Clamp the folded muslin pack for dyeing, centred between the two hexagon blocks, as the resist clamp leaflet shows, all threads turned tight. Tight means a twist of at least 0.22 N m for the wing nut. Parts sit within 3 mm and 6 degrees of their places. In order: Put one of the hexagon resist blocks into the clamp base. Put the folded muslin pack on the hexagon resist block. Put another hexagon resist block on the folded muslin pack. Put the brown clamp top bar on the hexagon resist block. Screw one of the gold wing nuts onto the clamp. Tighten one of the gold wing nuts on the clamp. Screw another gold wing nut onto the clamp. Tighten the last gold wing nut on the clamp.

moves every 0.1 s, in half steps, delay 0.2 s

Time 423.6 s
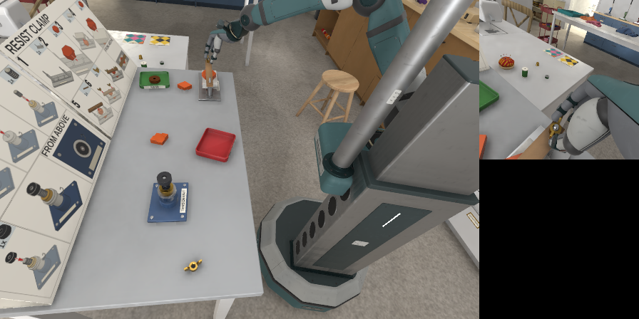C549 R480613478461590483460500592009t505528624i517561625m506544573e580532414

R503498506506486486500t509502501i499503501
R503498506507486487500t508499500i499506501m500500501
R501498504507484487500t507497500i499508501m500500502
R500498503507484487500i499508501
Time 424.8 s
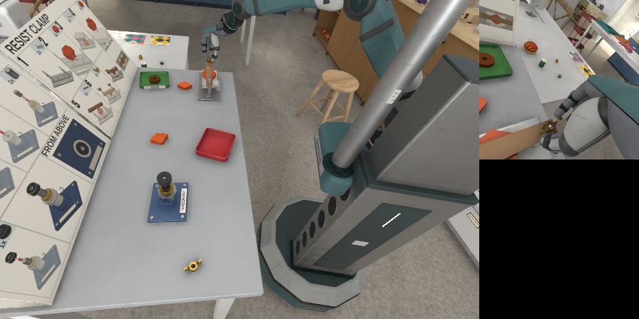C549 R481611479489599490432500574019t517523624i515570626m506544575e579534414

R512460406505496520500
R514476396504496521500
R511492393501496521500
R511498390500494520500
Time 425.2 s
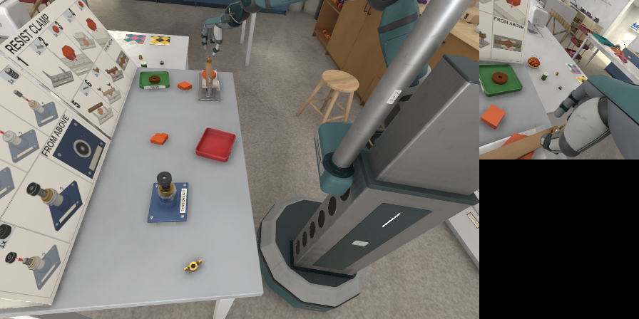C549 R483600464478597493431489572019t516523624i515571625m506544575e589522403

R510500388497492517500
R510500388494492514500
R510500388493490510500
R508500390491490505500
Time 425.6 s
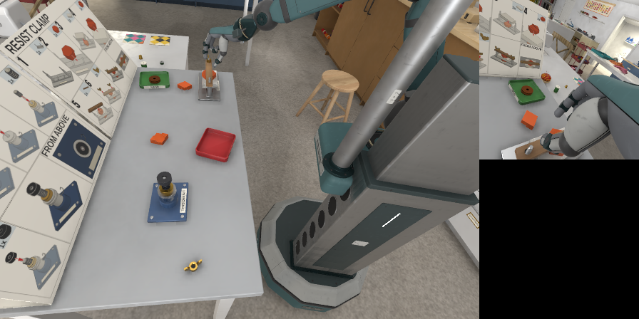C549 R485599441465593491430480569019t516523624i515571625m506544575e597516393

R507500388489490503500
R505500390487490498500
R507500388487488495500
R507500388487488493500
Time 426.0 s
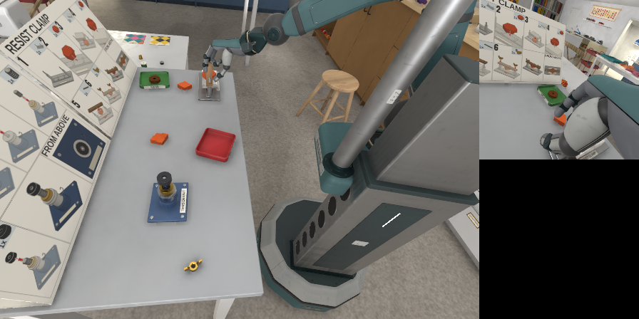C549 R487599419462591483427482565019t516523624i515571625m506544575e603513387

R505498390487488493500
R505500393488488490500
R505500407489490491500
R503498428493492493500
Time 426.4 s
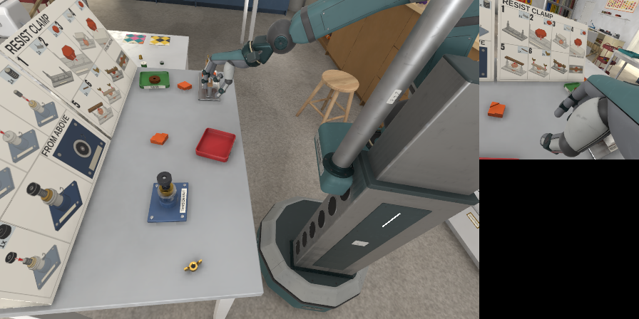C549 R488599397468590472421490560019t516523624i515571625m506544575e606512382

R502498456496494496500
hold
R499500493499500499500
hold
